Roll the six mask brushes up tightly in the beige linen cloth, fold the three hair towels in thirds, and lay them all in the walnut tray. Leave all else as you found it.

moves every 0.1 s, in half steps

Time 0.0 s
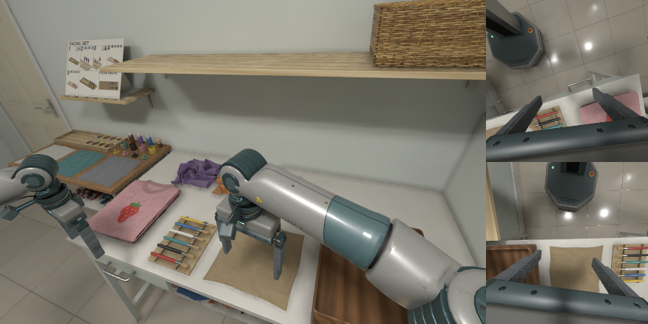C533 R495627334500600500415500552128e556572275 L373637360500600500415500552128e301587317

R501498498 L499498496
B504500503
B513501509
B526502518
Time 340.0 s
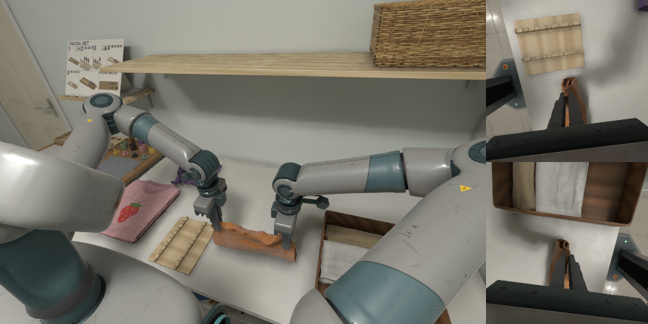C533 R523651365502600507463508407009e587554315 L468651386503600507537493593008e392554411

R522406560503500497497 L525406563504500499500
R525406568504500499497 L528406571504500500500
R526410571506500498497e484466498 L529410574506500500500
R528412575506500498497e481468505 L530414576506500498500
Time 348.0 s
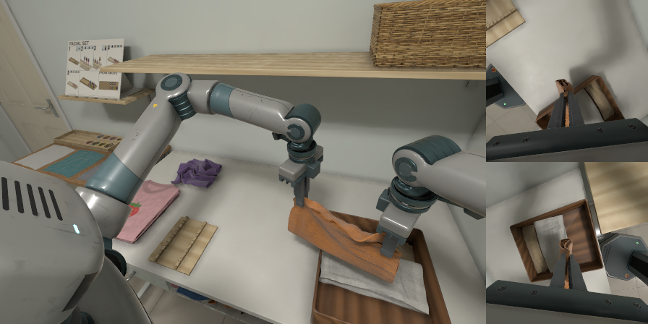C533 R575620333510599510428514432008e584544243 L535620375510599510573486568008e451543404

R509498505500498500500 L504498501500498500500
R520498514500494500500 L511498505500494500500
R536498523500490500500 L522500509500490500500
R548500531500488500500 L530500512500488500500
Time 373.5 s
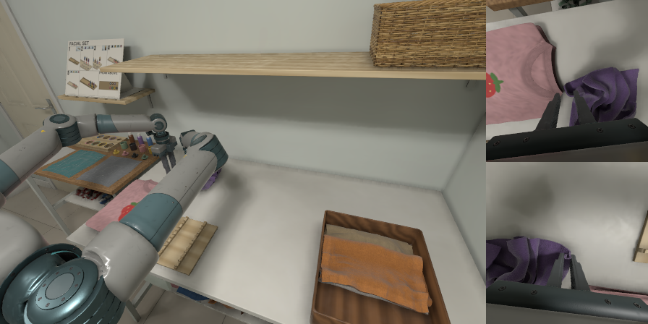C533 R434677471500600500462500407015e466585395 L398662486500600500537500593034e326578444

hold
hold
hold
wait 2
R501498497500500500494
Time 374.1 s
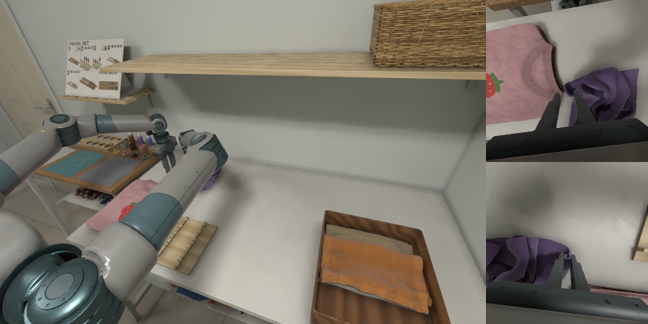C533 R434676470500600500462500407015e466584395 L398662486500600500537500593034e326578444

hold
R499498498500500500494
hold
hold
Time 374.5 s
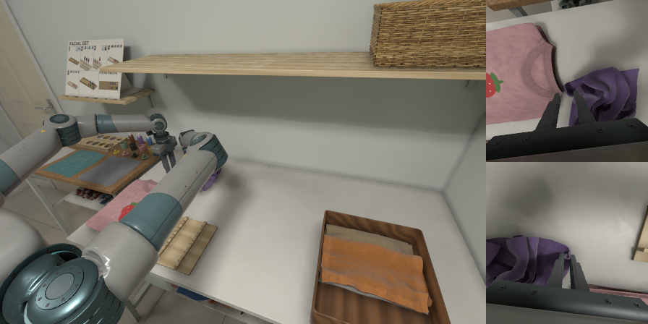C533 R433676470500600500462500407014e466584395 L398662486500600500537500593034e326578444

R500498496500500500494
hold
hold
hold
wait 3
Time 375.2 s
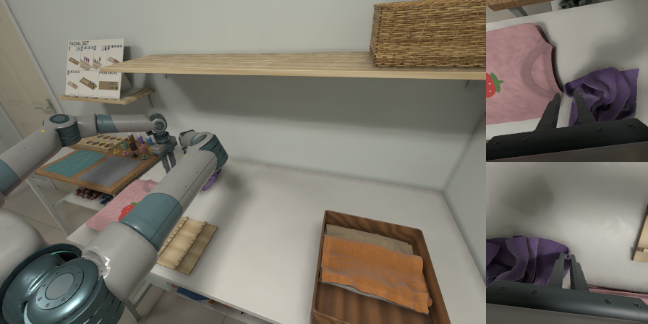C533 R434676470500600500462500407013e466584395 L398662486500600500537500593034e326578444

R512494493502500499500
R525492486
R540490481e532492484
R548490475502500499500e538488481
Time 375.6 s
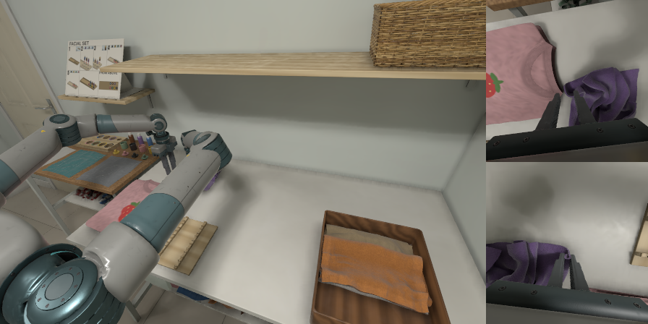C533 R438676469501600501462501407013e469583393 L398662486500600500537500593034e326578444

R555490471e545488477 L507494495
R558490467502500499500e550486473 L512492493
R561490464 L522490490
R567490462502500499500 L527490488
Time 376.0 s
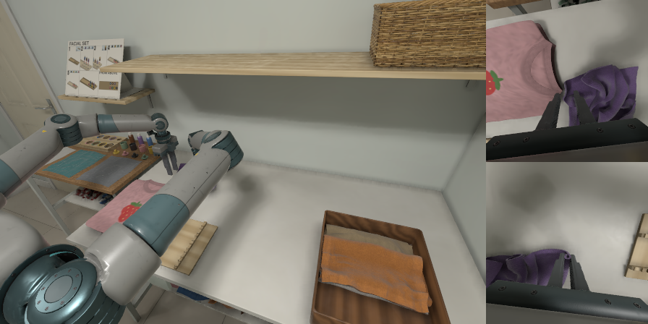C533 R447674464501600502462502407013e478580389 L400661486500600500537500593034e327578443

R568492459502500499500 L531488486
R570492459 L533490485
R570492459502500499500e555492460 L537490484
R570492459e551488459 L539492485
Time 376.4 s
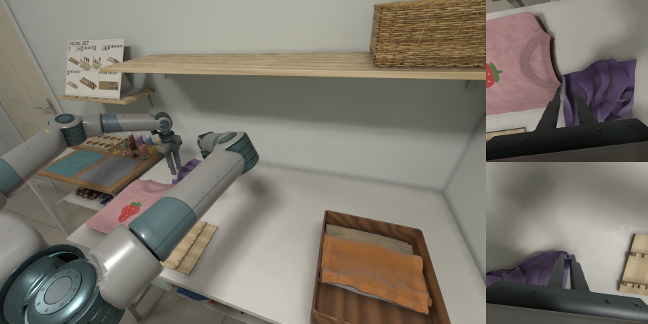C533 R459673457501600503462503407013e489578382 L406660484500600500537500593034e332578443

R570494459504500499500 L539492485
R567496457 L539494485
R566496460 L539496485
R563494463501500497500 L537496486
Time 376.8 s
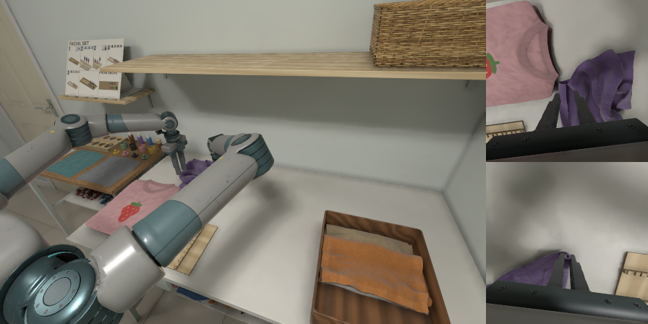C533 R470673451502600505462505407013e498576374 L413659482500600500537500593034e338578442

R558494465501500497500 L534498487
R553496469e532496465 L529498487
R545498472502500499500 L525500488
R538498477 L522500490
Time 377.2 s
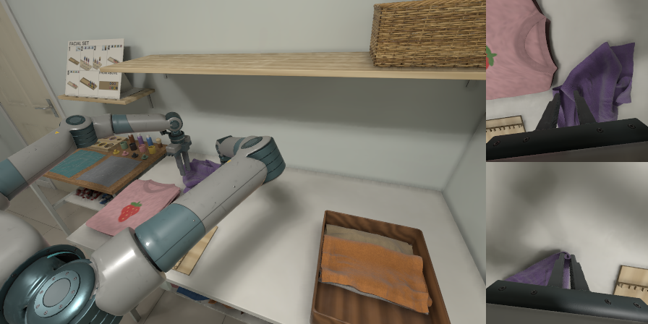C533 R479673446502600506463506407013e504575367 L418659480500600500537500593034e343579440

R526498484 L514500492
hold
hold
hold
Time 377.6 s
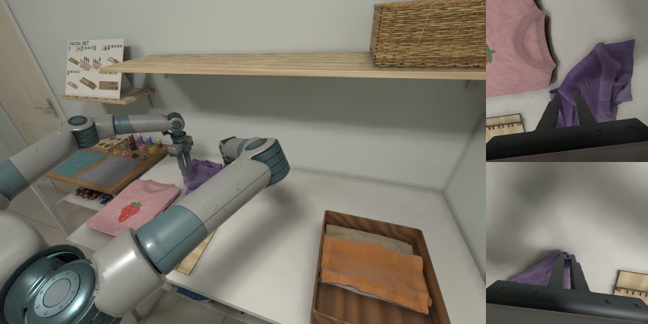C533 R482673445502600506462506408013e506575365 L420660479500600500537500593034e345580440

hold
R497498499502500499500
hold
L496498500
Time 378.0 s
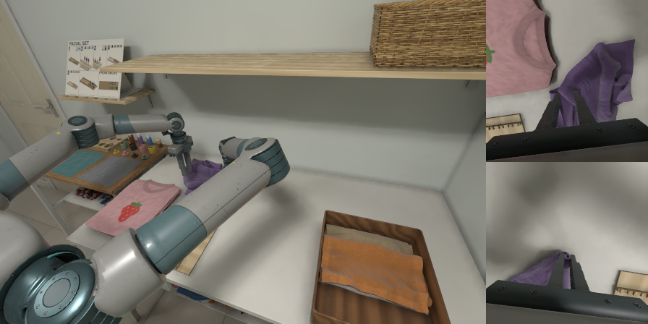C533 R482673445503600507463507408013e506575365 L420660479500600500537500593034e345580440

hold
hold
hold
R499496496
hold
